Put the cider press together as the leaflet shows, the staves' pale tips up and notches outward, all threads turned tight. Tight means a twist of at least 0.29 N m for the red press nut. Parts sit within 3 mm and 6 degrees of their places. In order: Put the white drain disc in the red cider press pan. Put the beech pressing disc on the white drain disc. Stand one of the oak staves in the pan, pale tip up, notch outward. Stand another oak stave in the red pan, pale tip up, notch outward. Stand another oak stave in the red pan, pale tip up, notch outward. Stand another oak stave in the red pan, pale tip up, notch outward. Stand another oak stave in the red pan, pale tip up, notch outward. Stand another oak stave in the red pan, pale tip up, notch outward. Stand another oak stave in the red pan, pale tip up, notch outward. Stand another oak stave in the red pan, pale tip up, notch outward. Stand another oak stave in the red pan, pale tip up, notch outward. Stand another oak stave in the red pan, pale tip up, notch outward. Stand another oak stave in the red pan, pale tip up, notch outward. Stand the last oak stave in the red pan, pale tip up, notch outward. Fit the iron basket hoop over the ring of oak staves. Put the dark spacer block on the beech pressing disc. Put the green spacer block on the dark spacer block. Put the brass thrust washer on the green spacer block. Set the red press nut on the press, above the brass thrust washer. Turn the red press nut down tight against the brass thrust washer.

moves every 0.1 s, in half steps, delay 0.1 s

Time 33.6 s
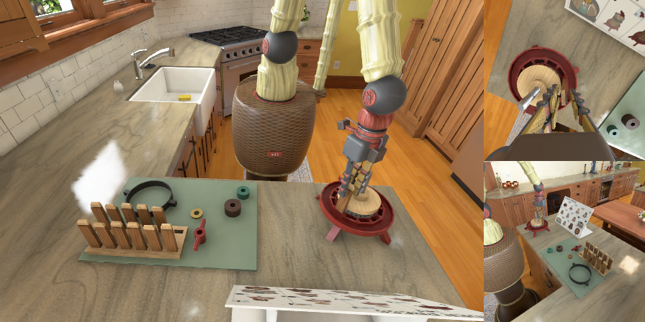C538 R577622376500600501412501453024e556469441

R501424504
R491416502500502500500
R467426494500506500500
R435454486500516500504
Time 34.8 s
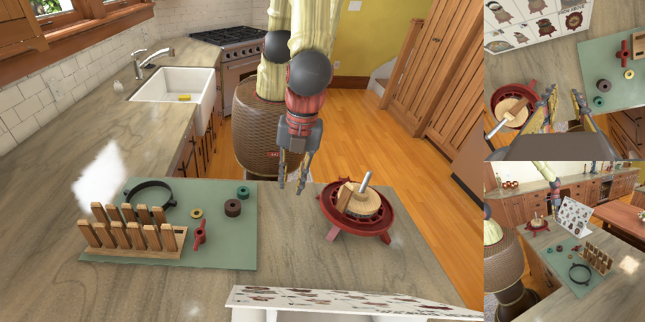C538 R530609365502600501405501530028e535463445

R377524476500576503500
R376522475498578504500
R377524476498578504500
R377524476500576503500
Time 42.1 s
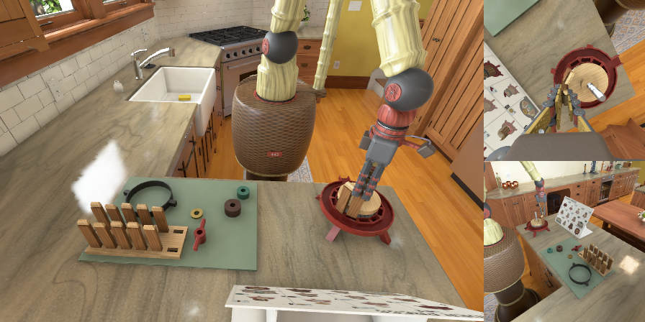C538 R583617368500600500553500585010e558470441

R504512505
R503514503
R503514503
R503512503
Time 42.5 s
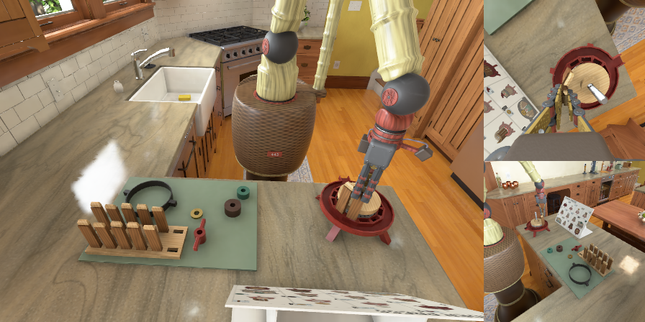C538 R583620369500600500553500585010e559471440

R503512503
R503512503
R503512503
R503512503
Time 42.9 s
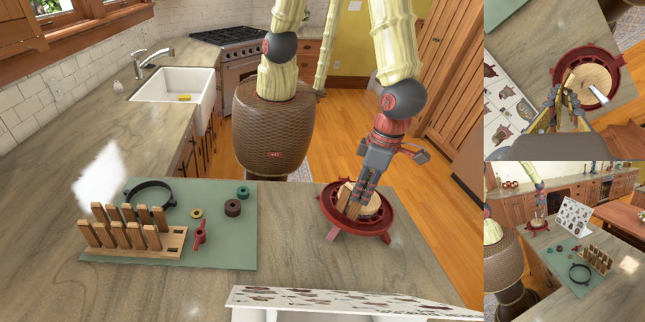C538 R583622369500600500553500585010e559472439

R504514505
R501502504
R501502504
hold
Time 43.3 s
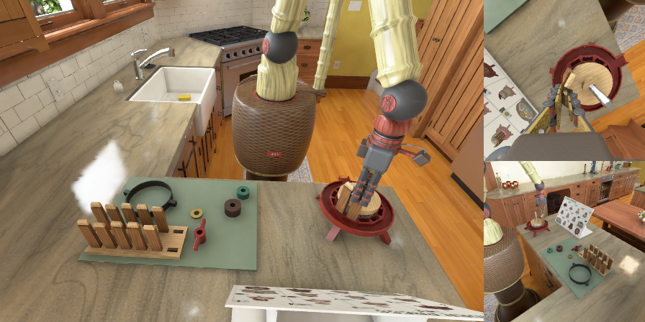C538 R583622368500600500553500585010e559473438

hold
hold
hold
R504502505500500500514
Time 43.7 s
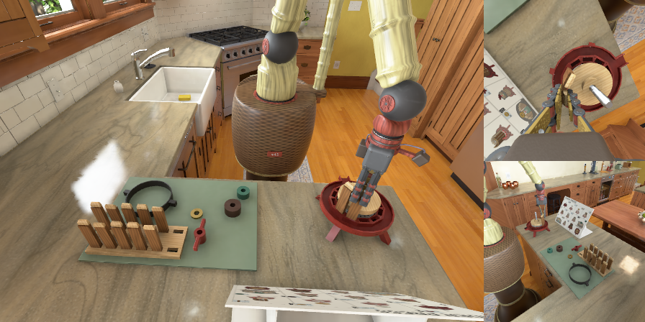C538 R583622368501600500553500585010e559472438

hold
hold
hold
hold
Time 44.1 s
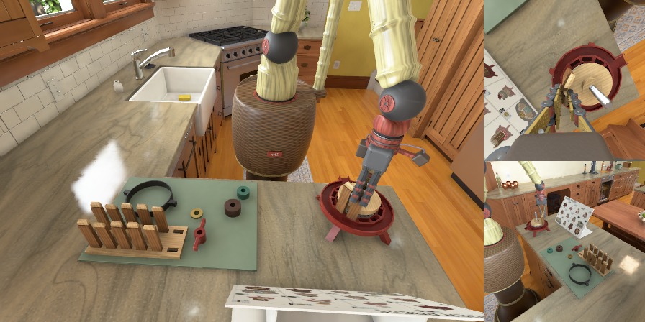C538 R583623369501600500553500585015e559473438

hold
R503498503
R503482503
R503458503
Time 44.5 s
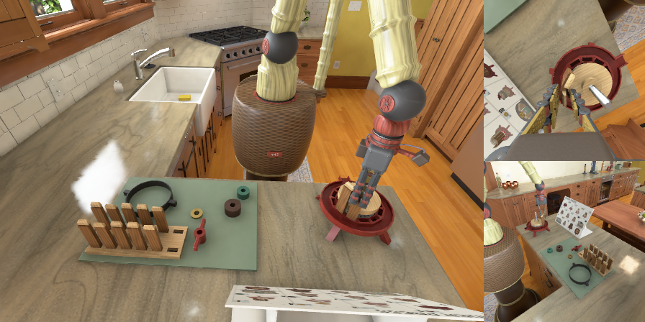C538 R583622369501600500553500585024e559472438

R503426503
R500404503
R476404502
R444418501501496502504
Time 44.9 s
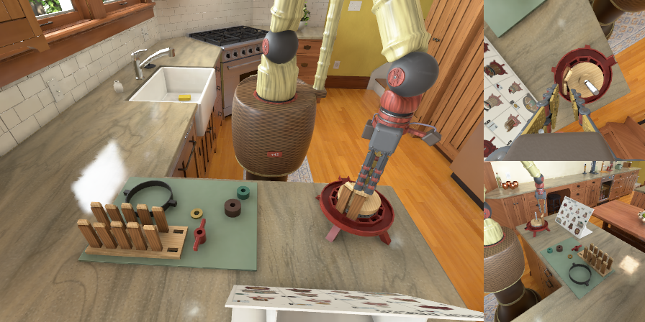C538 R582607369501600499553500585024e556466446

R408450501501494502500
R384478497501492502500
R371504500501490502500
R369510498500488503500
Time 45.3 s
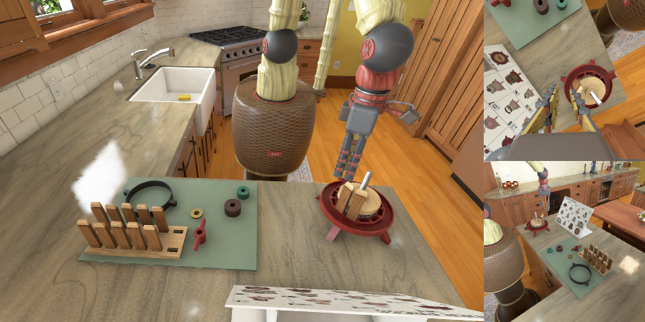C538 R563598368501600500550499587026e547460453

R368514499500486503500
R368514502500484503500
R368514502500484503500
R368514499500484503500
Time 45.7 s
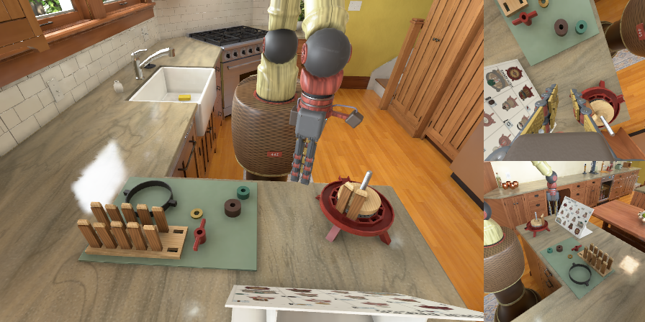C538 R536600367502600500541499591028e537460452

R368514499500484503500
R368516499500484503500
R368516499500486503500
R368514499500486503500
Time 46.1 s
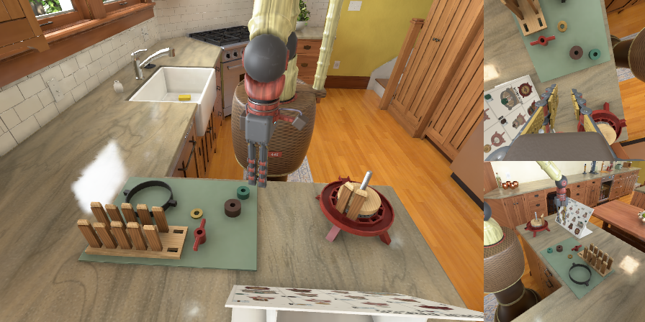C538 R509603367502600500530499595028e527462450

R368514499498484504500
R368514499498484504500
R368514502500484503500
R368514502500486503500
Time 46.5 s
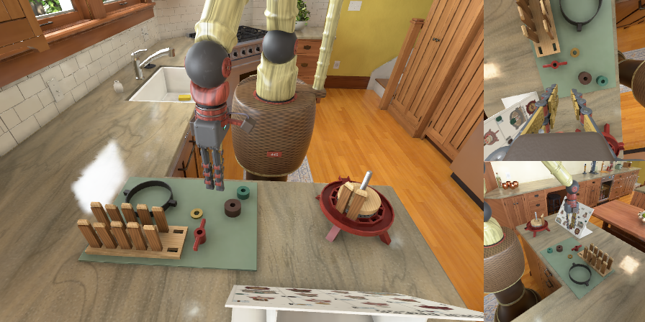C538 R483606366501600500520500598028e515466446

R368516502500486503500
R368516499500484503500
R369518501500486503500
R372524501500490503500
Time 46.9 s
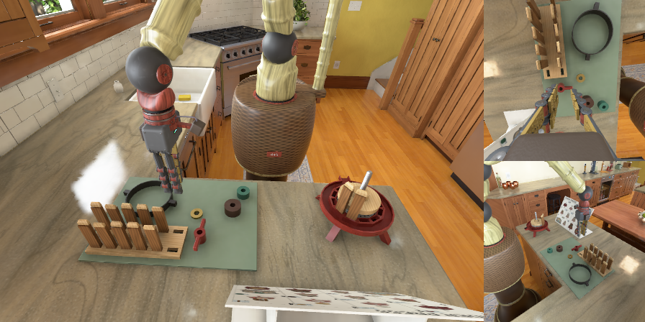C538 R456608365502600500510500600028e502472442

R389542503500492503500
R409560502
R443564503
R471554503
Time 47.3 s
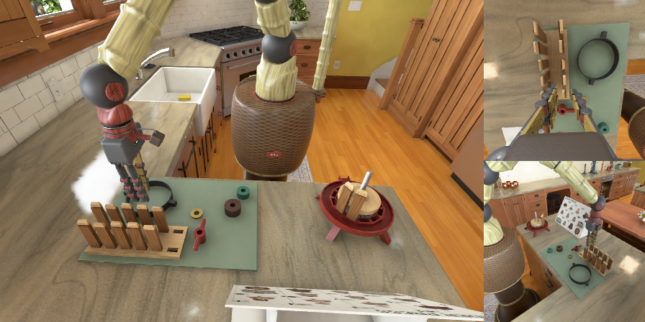C538 R435617365502600501505499600028e488482437

R493532504
R501512504
hold
hold
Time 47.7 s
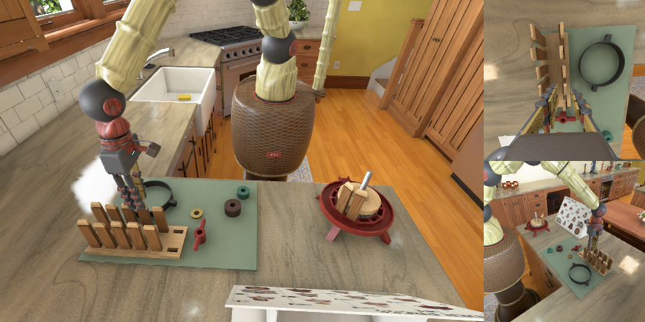C538 R433623365501600500505500600028e485486435

R503518503498498501500
R501534502
R503546503500498500500
R501544502
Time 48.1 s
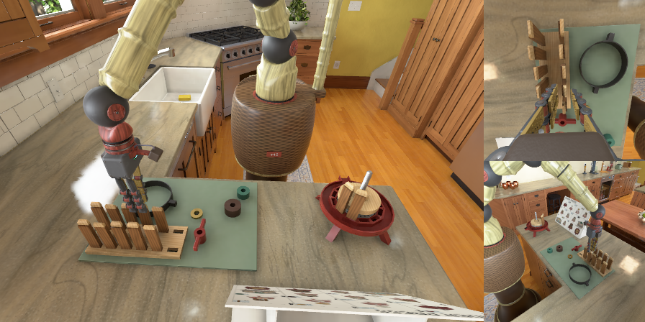C538 R433627365500600500504500600028e484488434

R504542505
R503530503498500501472
R503516503
hold
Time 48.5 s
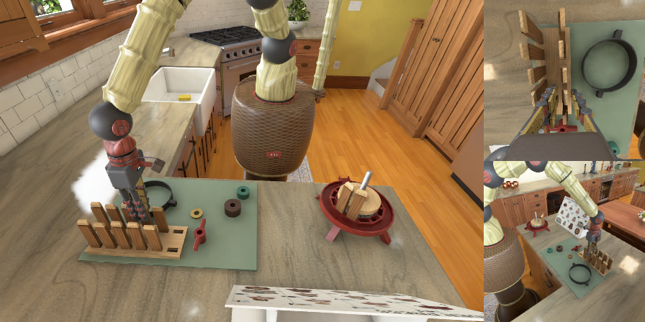C538 R433635364500600500504500600028e482493432

R503500503500500500500
hold
hold
hold
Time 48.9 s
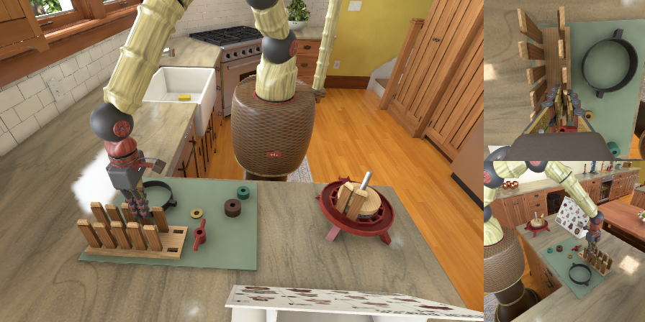C538 R433635364500600500504500600010e482493431

hold
R501496504
R501480504
R503458503
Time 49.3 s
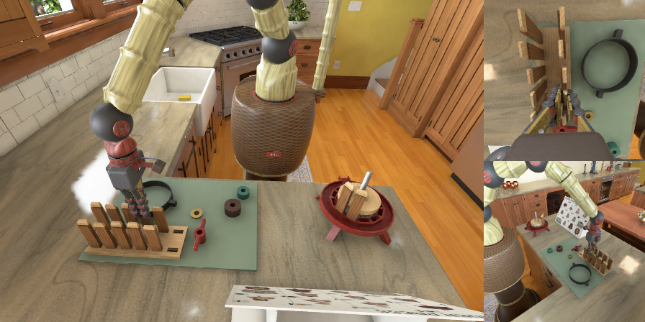C538 R433635365500600500504500600010e482493431

R503428503
R503406503
R500384503
R503372503
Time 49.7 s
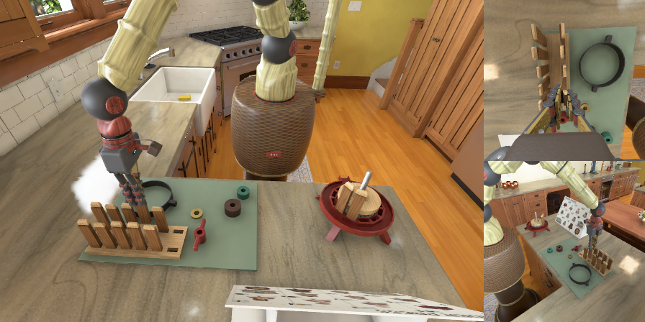C538 R433620364500600499504501600010e485486436

R510364502
R523368502
R551382502
R582398503
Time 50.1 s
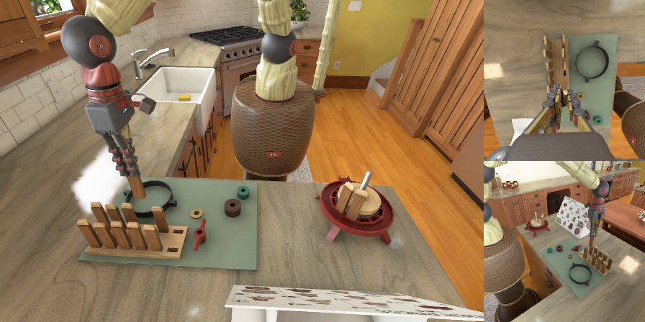C538 R435593364500600499504501600010e493473444

R609424504
R625446504
R635470504
R638482501
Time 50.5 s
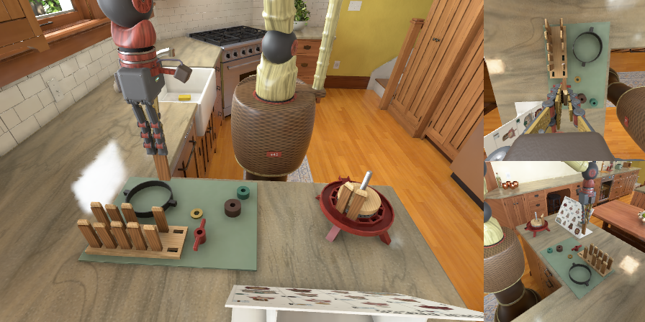C538 R457579365499600499504501600010e506463452

R638492501
R639498503
R640500504
R642500503
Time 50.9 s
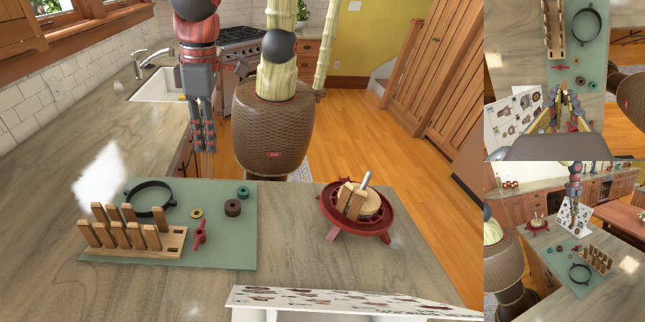C538 R485578365499600500504500600010e519457457

R642498503
R642500503
R640500504
R641500502
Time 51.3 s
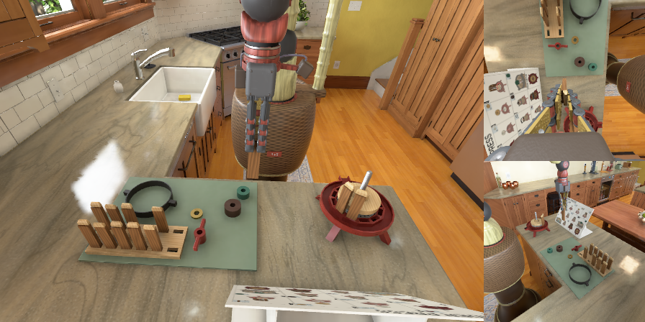C538 R512577365499600500504500600010e529455461

R642500503
R642500503
R642500503
R642500503
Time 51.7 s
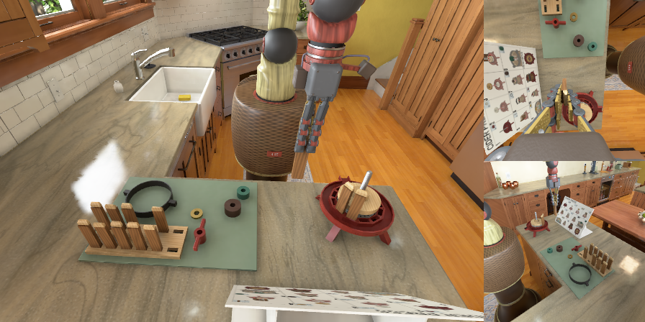C538 R540577365499600500504500600010e537454463

R642500503
R643502505
R643506505
R639514503500500497500
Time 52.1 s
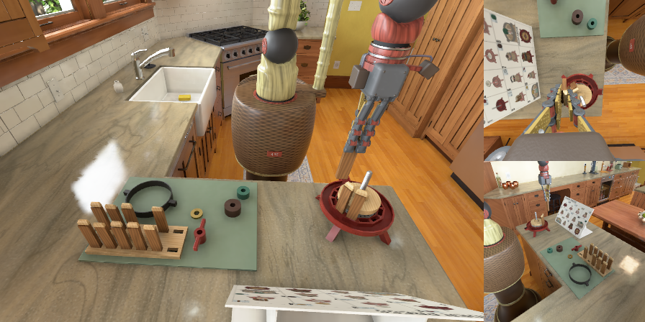C538 R568577365498600500504500600010e545455461

R623540503
R602570505
R562604503
R528624503
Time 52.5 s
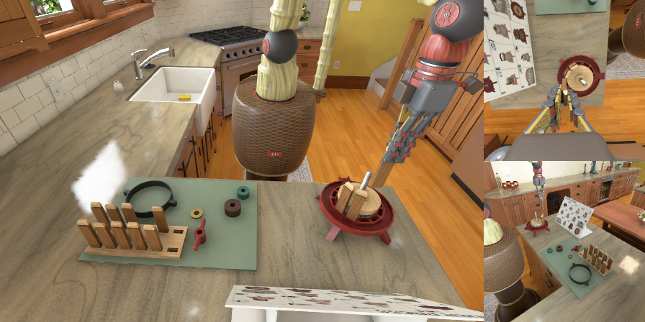C538 R590586366499600500504500600010e555460454

R508630504
R503620503
R503592503
R504564505
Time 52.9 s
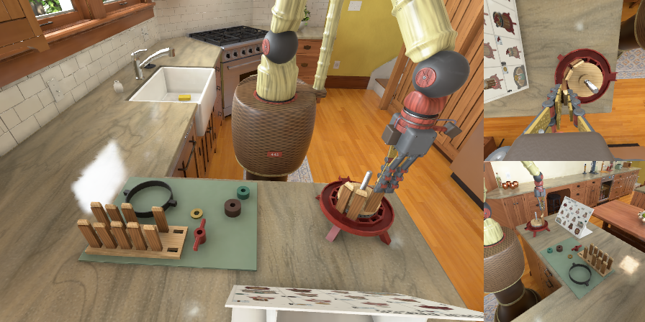C538 R591610365499600501504499600010e561469443

R504532505
R503514503
hold
R503502503
